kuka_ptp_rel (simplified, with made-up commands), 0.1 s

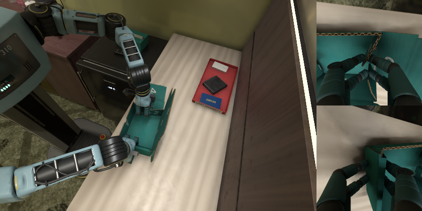R joints 87 18 -99 64 106 -68 -55, 558 -26 892, -4 31 -95, -12 94 31, 19, tips 19 -8 127, 19 28 134, -19 28 134, -19 -7 126. L joints 77 38 -82 88 -103 83 145, 548 162 904, 12 -5 -99, -10 99 -6, 0, tips 20 0 127, 19 -15 129, -19 -8 127, -19 6 126. Torso joints 692. Base. Camera 711 -170 1534, -17 51 -84, 93 37 4

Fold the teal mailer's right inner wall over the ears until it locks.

R: PTP_REL {A1 0.13, A2 -0.13, A3 0.09, A4 0.07, A5 -0.01, A6 -0.12, A7 0.24}
R: GRIP(19.2)
R: SET_thumb({thumb_x 0.0, thumb_y -3.1, thumb_z 1.0})
R: SET_index({index_x 0.0, index_y 4.1, index_z 0.5})
R: SET_middle({middle_x 0.0, middle_y 4.1, middle_z 0.5})
R: SET_ring({ring_x 0.0, ring_y -6.6, ring_z 3.1})
L: PTP_REL {A1 -0.01, A2 -0.18, A3 0.08, A4 -0.35, A5 0.39, A6 0.19, A7 -0.32}
